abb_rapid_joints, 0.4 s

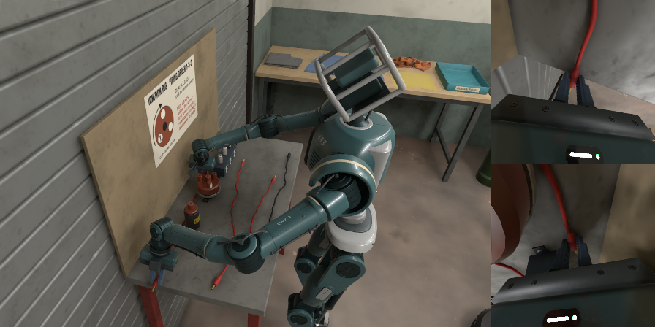R joints 68 6 -79 37 -130 84 -60, 620 -181 16, 9 -34 -94, 99 7 7, 14. L joints 65 43 -78 63 -120 75 -62, 574 399 21, 12 24 -96, -99 -7 -14, 14. Torso joints 477. Base. Camera 139 994 1012, 19 -78 -60, -97 -25 2
T_ROB_R: MoveAbsJ [68.3,6.2,-79.0,36.6,-129.5,83.6,-59.5], vmax, fine, tool0;
T_ROB_R: g_MoveTo 14.4;
T_ROB_L: MoveAbsJ [64.8,43.4,-77.8,63.0,-119.6,75.4,-62.0], vmax, fine, tool0;
T_ROB_L: g_MoveTo 14.5;
Set_torso [476.7];
Set_base [0.0,0.0,0.0];

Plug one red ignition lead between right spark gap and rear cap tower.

T_ROB_R: MoveAbsJ [72.2,10.1,-76.2,46.0,-129.1,91.9,-58.1], vmax, fine, tool0;
T_ROB_R: g_MoveTo 0.0;
T_ROB_L: MoveAbsJ [70.9,42.3,-76.6,62.1,-117.9,81.8,-64.2], vmax, fine, tool0;
T_ROB_L: g_MoveTo 0.0;
Set_base [-0.1,-0.1,0.0];
